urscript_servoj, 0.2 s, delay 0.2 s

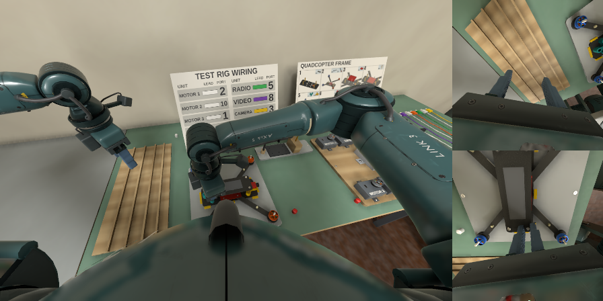R joints 87 8 -98 110 -95 83 -11, 312 45 65, 0 0 -100, -91 -40 0, 12. L joints 119 67 -117 122 -82 84 16, 377 286 149, 1 0 -100, -58 -81 -1, 62. Torso joints 372. Base. Head 0 48. Camera 108 0 478, 67 0 -74, 0 -100 0
servoj([1.5259, 0.1319, -1.7089, 1.9178, -1.6599, 1.4485, -0.1935]) # right
rq_move(227) # right
servoj([2.0693, 1.1731, -2.0398, 2.1305, -1.4260, 1.4663, 0.2810]) # left
rq_move(112) # left
set_torso([0.372])
set_base([0.000, 0.000, 0.0000])
set_head([0.0009, 0.8367])

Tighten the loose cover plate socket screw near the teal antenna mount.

servoj([1.5488, 0.1267, -1.7292, 1.9158, -1.6434, 1.4272, -1.1949]) # right
set_base([0.000, 0.000, -0.0003])
